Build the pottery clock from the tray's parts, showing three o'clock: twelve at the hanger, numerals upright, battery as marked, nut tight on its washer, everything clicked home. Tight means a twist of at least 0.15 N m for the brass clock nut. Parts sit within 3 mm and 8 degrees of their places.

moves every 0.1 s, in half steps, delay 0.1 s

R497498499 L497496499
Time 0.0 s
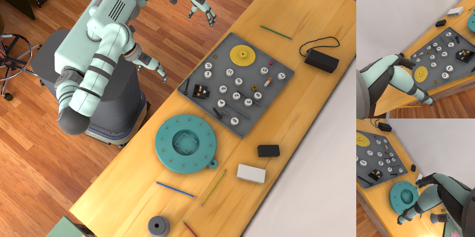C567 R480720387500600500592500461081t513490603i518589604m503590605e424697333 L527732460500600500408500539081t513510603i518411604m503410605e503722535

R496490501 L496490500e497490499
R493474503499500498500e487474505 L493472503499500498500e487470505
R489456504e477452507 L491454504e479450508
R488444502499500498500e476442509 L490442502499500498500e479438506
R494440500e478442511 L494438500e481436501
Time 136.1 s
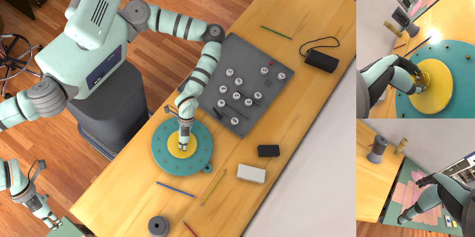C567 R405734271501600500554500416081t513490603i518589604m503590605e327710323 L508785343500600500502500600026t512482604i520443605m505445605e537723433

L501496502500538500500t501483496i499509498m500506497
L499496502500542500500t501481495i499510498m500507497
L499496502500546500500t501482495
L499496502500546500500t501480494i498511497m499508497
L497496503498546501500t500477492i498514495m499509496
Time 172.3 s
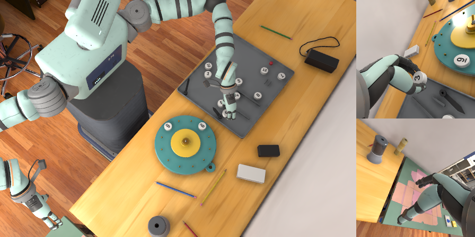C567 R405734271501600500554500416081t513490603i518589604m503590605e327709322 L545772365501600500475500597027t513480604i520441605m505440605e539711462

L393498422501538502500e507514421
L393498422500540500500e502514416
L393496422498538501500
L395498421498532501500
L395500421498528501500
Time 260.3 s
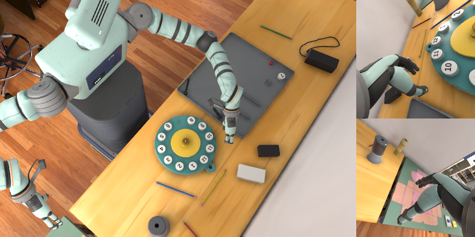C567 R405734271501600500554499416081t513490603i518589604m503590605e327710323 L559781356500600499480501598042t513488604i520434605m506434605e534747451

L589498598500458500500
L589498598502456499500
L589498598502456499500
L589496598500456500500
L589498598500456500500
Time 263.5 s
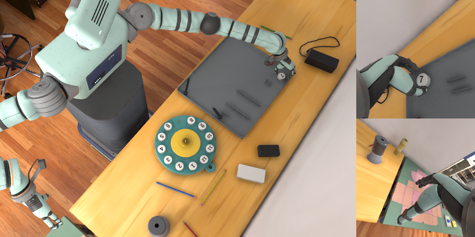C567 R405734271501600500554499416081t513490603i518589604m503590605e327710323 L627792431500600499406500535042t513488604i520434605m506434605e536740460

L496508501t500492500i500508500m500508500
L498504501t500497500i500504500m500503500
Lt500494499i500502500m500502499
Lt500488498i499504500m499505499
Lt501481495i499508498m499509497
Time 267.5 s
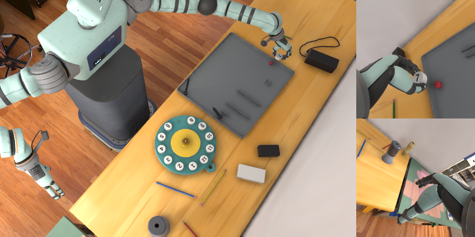C567 R403734293501600500554499416081t513490603i518589604m503590605e325710345 L622783451500600500406500535028t513480604i520441605m505440605e533738490

L424486451t500483495i499508498
L406494439500498500500
L396496431t501483495
L393498428499498502500
L393498428499498502500
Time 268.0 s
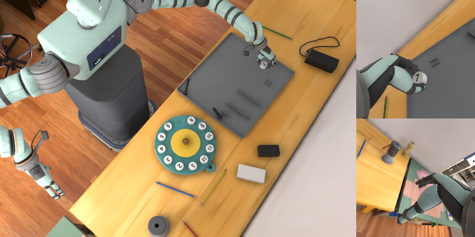C567 R403734293501600500554499416081t513490603i518589604m503590605e325710344 L598782434501600500406501534027t512480604i520441605m505440605e530740501

L395496428499498502500
L393498428499496502500
L393498428
L395496428501496502500
L395496429501496502500
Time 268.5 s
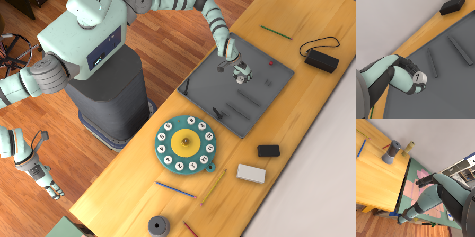C567 R403734293501600500554500416081t513490603i518589604m503590605e325710344 L569782415501600500405500530027t512480604i520441605m505440605e530744495

L395496429499496502500
L395496429499496502500
L393498430500496500500
L395498429
L395496429501498502500
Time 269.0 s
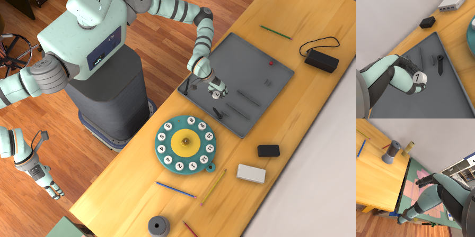C567 R403734293501600500554500416081t513490603i518589604m503590605e325710344 L540782395501600500404501527027t512480604i520441605m505440605e530751474

L396496431501496502500
L398496431
L398496433e482480397
L404496438e489446401
L424498451498498501500t502483495e492434417
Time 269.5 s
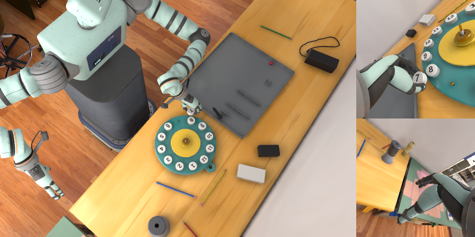C567 R402734293501600500554500416081t513490603i518589604m503590605e325710344 L512782375501600501403501526027t512480604i520441605m505440605e526747446

L445502466e490446441
L469508484e489478468
L488512495
L498508501
hold
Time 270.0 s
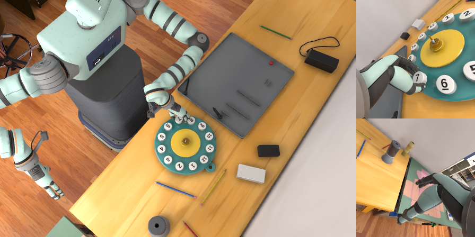C567 R403734293501600500554500416081t513490603i518589604m503590605e325710344 L504785370501600500403501525027t513480604i520440605m505440605e524741437

hold
hold
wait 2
L502498506
hold
hold
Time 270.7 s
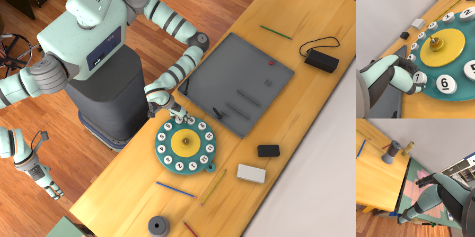C567 R403734293501600500554500416081t513490603i518589604m503590605e325710345 L504785370500600500403500525027t513480604i520440605m505440605e524741438

L501496502
hold
Lt502479494i499510498m500511496
L499498502500506500500t504467486i498517495m499517492
L499500502500514500500t505464483i498519494m499519491
L497500503500516500500t505462482i498520493m499520491
L496502501500514500500
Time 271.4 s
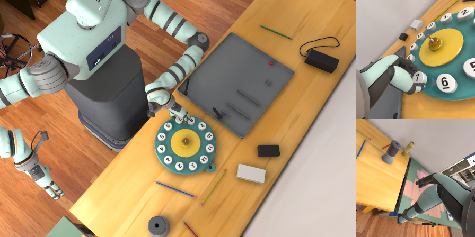C567 R402734293501600500554500416081t513490603i518589604m503590605e325710345 L505785370500600500405500531026t514479604i520441605m504441604e525743440

L496504501t503465484i498519494m501519492
L499506502500504500500t502472489i498515496m501515494
L499506502t502473490i497514496m501514495
L499506502t502472490i497514496
L499508502
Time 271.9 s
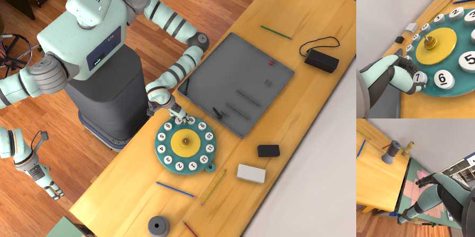C567 R402734293501600500554500416081t513490603i518589604m503590605e325710345 L504787370500600500407500536026t514480604i520441605m505441604e524745441

L499510502t502470488i498515495m499515494
L499512502
L499516502t503466486i498517495m499517493
L499514502t504463483i498518494m500519492
L499514504501500502500t505462482i498519494m500519493
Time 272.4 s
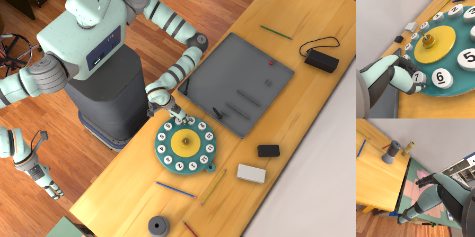C567 R402734293501600500554499416081t513490603i518589604m503590605e325709344 L504789370501600500407501536026t513480604i519442605m505441604e524746441

L499512502
hold
Lt503470488i499515496m500515495
L499504502t501489498i500505499m500505499
L499498502t500501500i500499500m500499500
Lt500501500i499499500
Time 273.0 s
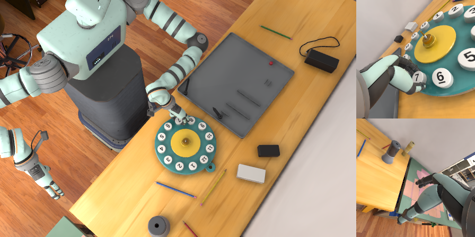C567 R403734293501600500554500416081t513490603i518589604m503590605e325709344 L504789370500600500407500536029t513482604i520440605m505440604e524746441

L499498502t500501500i499498500m500498500
Lt500501500i500498500m500497500
L499496502t500506499i500494500m500494500
L499486502t500506500i500494500m501492501
L501474502t500504500i500496500m501491501
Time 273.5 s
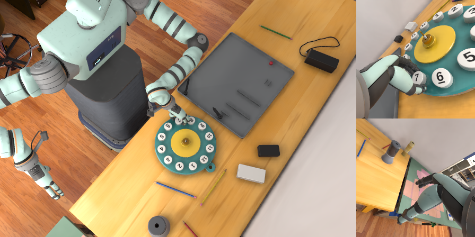C567 R402734293501600500554499416081t513490603i518589604m503590605e325710344 L504788370500600500407500536039t513486604i520435605m505435604e524745441

L501470502i500500501m500496501
L499472502t500499500i500501500m500501500
L499482502m500503500
Lm500503500
hold
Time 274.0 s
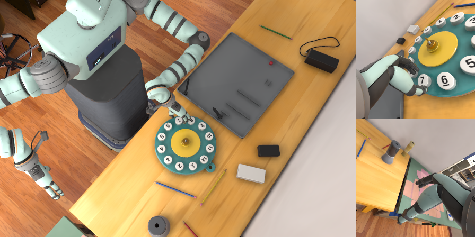C567 R402734293501600500554500416081t513490603i518589604m503590605e325710345 L504783370500600500407500536040t513487604i520435605m505434605e525742440

hold
Lt503498501i501497500
Lt523487499i501486500m500490502
Lt541468489i502466492m500467500
Lt541451474i502454481m499450490
Lt519444463i501464481m498451480
Lt495453466m498469481
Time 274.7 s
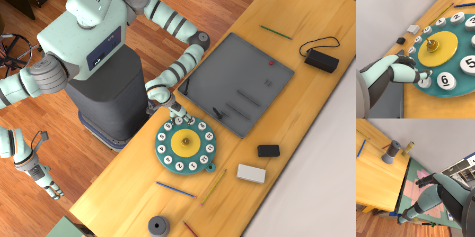C567 R402734293501600500554500416081t513490603i518589604m503590605e325710345 L504783370500600500407500536041t561442583i522390591m505386598e525742440

Lt488472479i500492493
Lt492489492i500498498m500497497
Lt496501503i501505505m500521514
Lt493509511i502512510m500567514
Lt486515515i502521515m501589482
